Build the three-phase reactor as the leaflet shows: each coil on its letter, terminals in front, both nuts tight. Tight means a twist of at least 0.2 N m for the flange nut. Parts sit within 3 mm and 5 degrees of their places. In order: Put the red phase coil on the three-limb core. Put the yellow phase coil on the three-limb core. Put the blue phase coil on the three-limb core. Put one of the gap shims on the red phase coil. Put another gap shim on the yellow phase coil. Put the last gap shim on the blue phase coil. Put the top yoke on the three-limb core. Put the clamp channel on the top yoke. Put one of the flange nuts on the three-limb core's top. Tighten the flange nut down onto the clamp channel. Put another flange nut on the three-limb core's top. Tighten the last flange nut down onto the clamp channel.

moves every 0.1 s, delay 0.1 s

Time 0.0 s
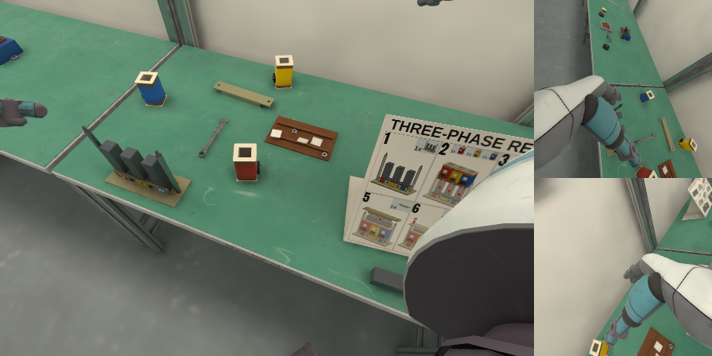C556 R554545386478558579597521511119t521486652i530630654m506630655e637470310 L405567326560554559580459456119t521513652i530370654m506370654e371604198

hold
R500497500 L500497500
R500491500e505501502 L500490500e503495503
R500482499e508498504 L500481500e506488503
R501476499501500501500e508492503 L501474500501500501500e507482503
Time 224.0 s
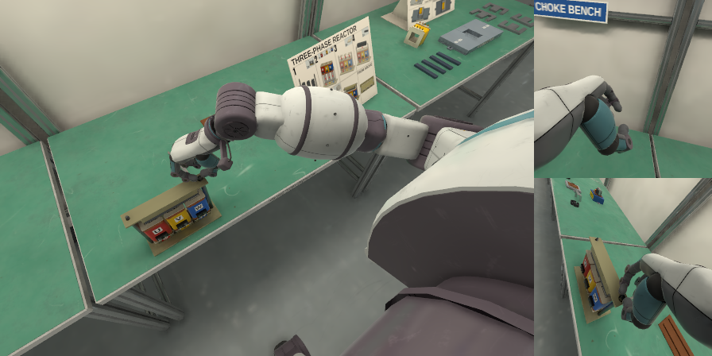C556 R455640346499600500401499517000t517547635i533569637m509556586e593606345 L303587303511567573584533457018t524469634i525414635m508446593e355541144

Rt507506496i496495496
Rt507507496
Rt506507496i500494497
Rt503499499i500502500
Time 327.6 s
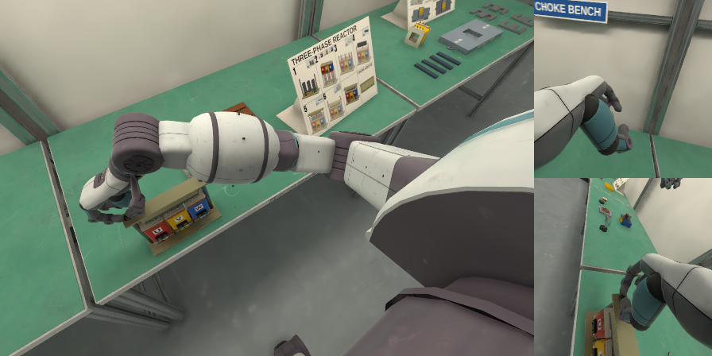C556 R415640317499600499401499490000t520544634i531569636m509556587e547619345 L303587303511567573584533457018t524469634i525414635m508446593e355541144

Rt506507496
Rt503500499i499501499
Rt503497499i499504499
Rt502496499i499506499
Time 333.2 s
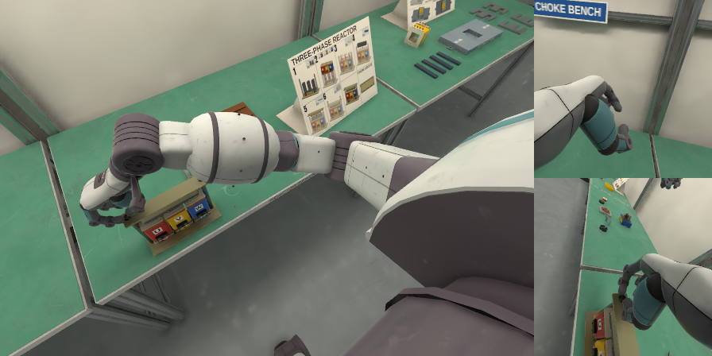C556 R415640318499600500401499490000t516545635i534568636m509556587e547619345 L303587303511567573584533457018t524469634i525414635m508446593e355541144

R500501499t509506496i496496497
Rt508506497i497495497
Rt507507496
Rt504500499i498501499
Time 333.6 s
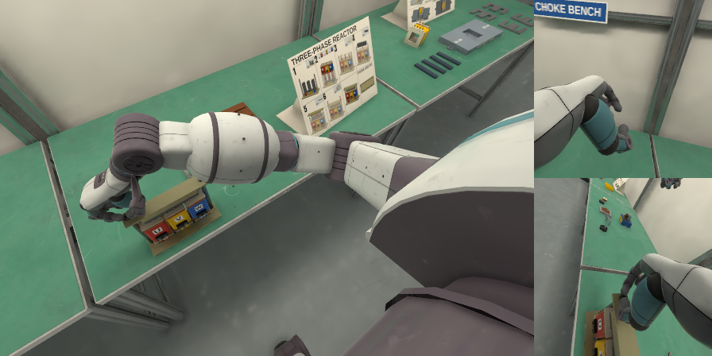C556 R415640318499600500401499490000t522543634i528570636m509556587e547619346 L303587303511567573584533457018t524469634i525414635m508446593e355541144

Rt503497499i499503499
Rt502496499i499506500
Rt498496499i501505500
Rt493499500i506502500
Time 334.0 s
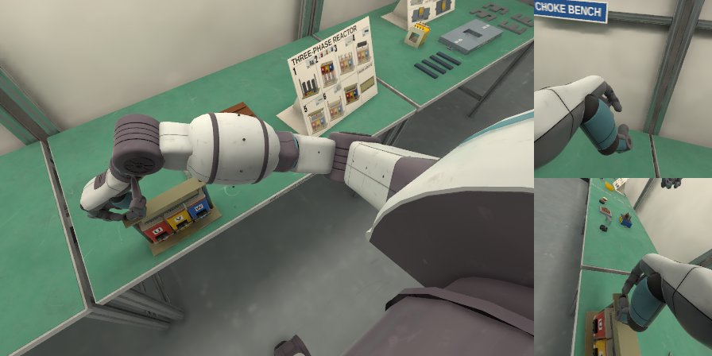C556 R415641317499600499401499490004t525540633i527574635m509556587e547619345 L303587303511567573584533457018t524469634i525414635m508446593e355541144

Rt489503500i510497500
Rt488506500i510494500
Rt493507500i506494500
Rt499507500i500493499
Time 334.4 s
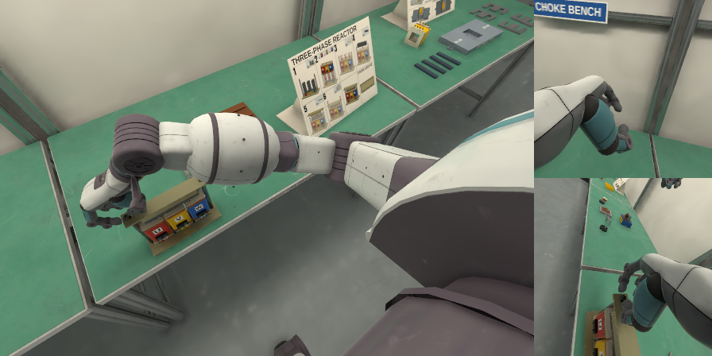C556 R415640317499600500401499490000t513543633i537571636m509556587e547619345 L303587303511567573584533457018t524469634i525414635m508446593e355541144

Rt505508499i496492498
Rt507508498i495492497
Rt507505498i497495498
Ri497496498
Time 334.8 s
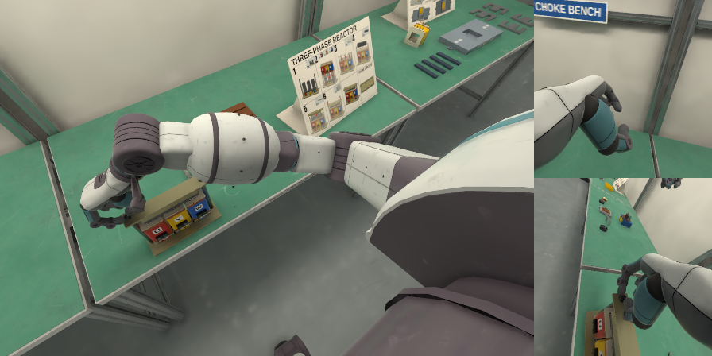C556 R415640317499600500401499490000t513548634i536566635m509556587e547619345 L303587303511567573584533457018t524469634i525414635m508446593e355541144

Rt508504497i496497497
Rt509504497
Rt510505497i496497497
Rt510505497i496496497
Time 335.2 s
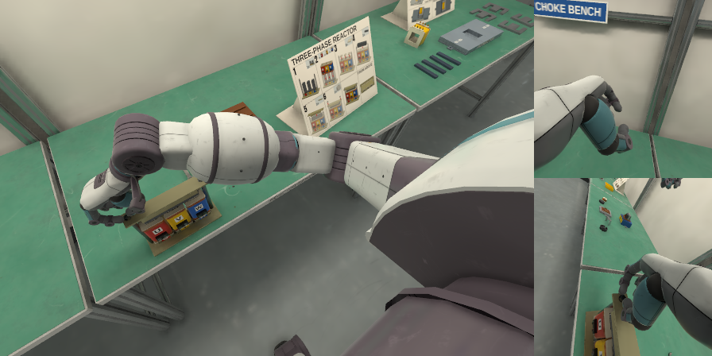C556 R415640318499600500401499490000t517545634i533568636m509556587e547619345 L303587303511567573584533457018t524469634i525414635m508446593e355541144

Ri495496497
Rt508506497
hold
Rt503499499i500502499
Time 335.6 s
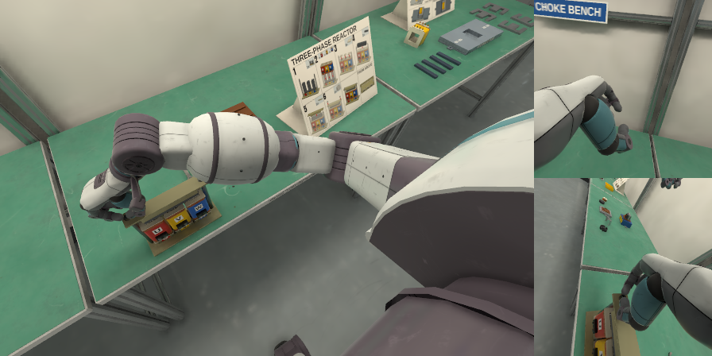C556 R415640318499600500401499490000t523543635i527570636m509556587e547619346 L303587303511567573584533457018t524469634i525414635m508446593e355541144

Rt501496499i499505500
Rt500496499i500505500
Rt495497499i503503500
R500500500t490501500i508499500
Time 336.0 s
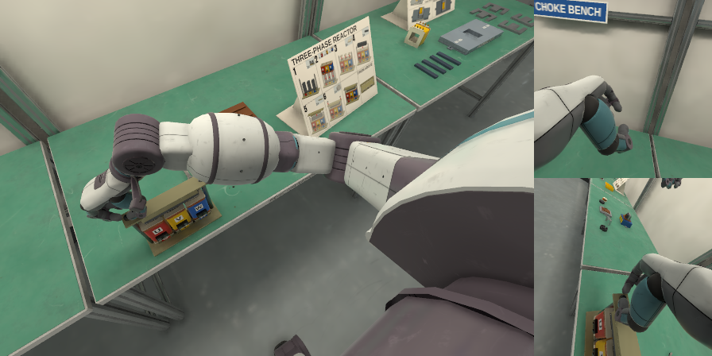C556 R415641317499600499401499490005t525540634i527574636m509556587e547619345 L303587303511567573584533457018t524469634i525414635m508446593e355541144

Rt487505500i511495500
Rt490507500i508494500
Rt497507499i503494499
Rt504508499i498493498
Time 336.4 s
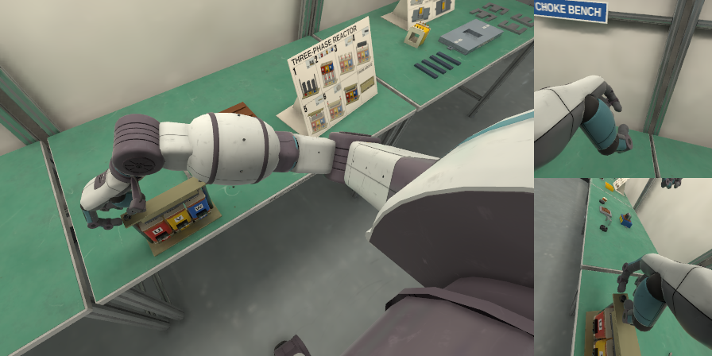C556 R415641317499600500401499490000t512544633i538570636m509556587e547619345 L303587303511567573584533457018t524469634i525414635m508446593e355541144

Rt507508498i495492497
Rt507505499i496494498
hold
Rt508504498i497496498
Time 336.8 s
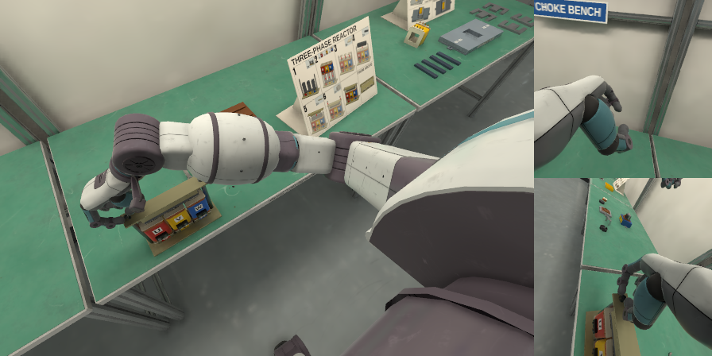C556 R415640317499600500401499490000t513547634i536566635m509556587e547619345 L303587303511567573584533457018t524469634i525414635m508446593e355541144

Rt509504497i496497497
Rt509504497i495497497
Rt510505497i495497497
Rt509506497i496496497
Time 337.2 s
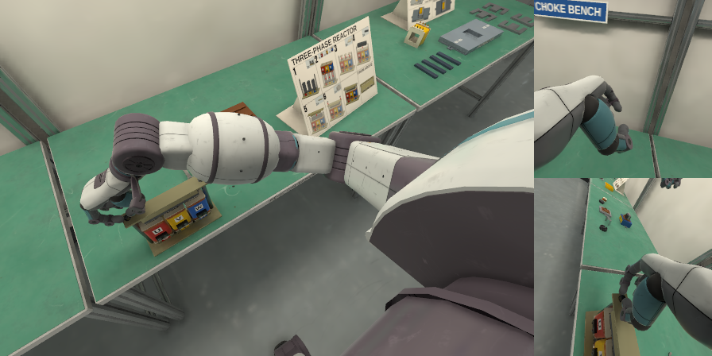C556 R415640318499600499401499490000t518544634i532569636m509556587e547619345 L303587303511567573584533457018t524469634i525414635m508446593e355541144

Rt508506497i497495497
hold
Rt503499499i499501499
Rt502497499i499504500
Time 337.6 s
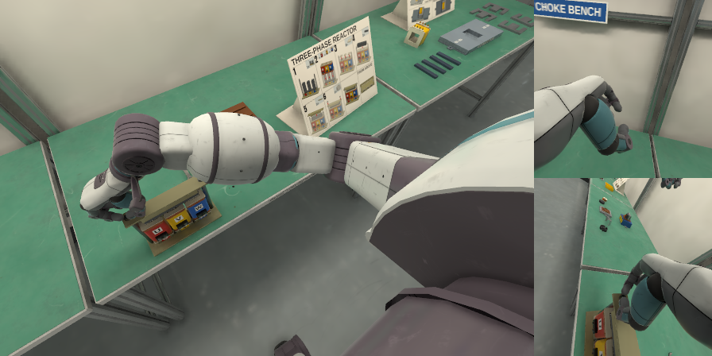C556 R415640317499600500401499490000t523543634i527570636m509556587e547619345 L303587303511567573584533457018t524469634i525414635m508446593e355541144

Rt501496499i499505500
Rt497496500i501504500
R500500500t492500500i507501500
Rt489504500i511497500
